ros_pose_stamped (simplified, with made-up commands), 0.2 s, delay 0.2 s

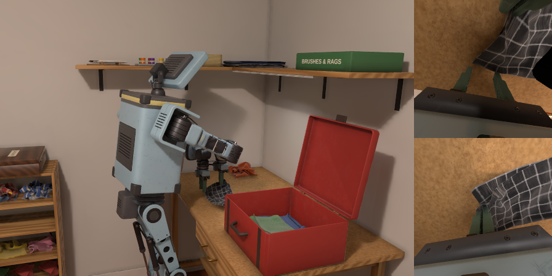R 427 51 71, 0 -1 -100, -19 -98 0, 2. L 319 77 42, 0 -1 -100, -18 -98 1, 48. Base. Camera -676 -1650 767, 50 84 -21, 86 -50 2
right_pose: {position: {x: 0.4273, y: 0.0507, z: 0.0711}, orientation: {x: 0.995, y: -0.097, z: 0.002, w: 0.003}}
right_gripper: {position: 0.0025}
left_pose: {position: {x: 0.3187, y: 0.0774, z: 0.0416}, orientation: {x: 0.996, y: -0.092, z: -0.002, w: 0.004}}
left_gripper: {position: 0.0481}
base: {forward: 0.0000, left: 0.0000, turn_left: 0.000}

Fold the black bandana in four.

right_pose: {position: {x: 0.4275, y: 0.0486, z: 0.0774}, orientation: {x: 0.995, y: -0.098, z: 0.000, w: 0.004}}
right_gripper: {position: 0.0040}
left_pose: {position: {x: 0.3183, y: 0.0765, z: 0.0417}, orientation: {x: 0.996, y: -0.092, z: -0.002, w: 0.004}}
base: {forward: 0.0000, left: -0.0001, turn_left: 0.000}
